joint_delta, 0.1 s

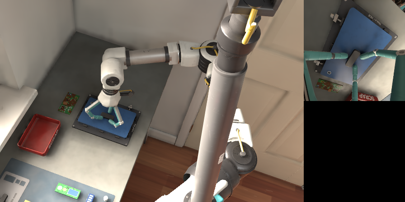R joints 107 38 -102 96 -83 78 113, 560 -76 782, -2 9 -100, -54 83 9, 35, tips 0 -27 167, 19 13 167, -19 13 166. Torso joints 207. Camera -29 344 2037, 37 -42 -83, -62 -77 11

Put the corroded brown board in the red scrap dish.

R502500501500502502500499t500502501i502499501m498499501
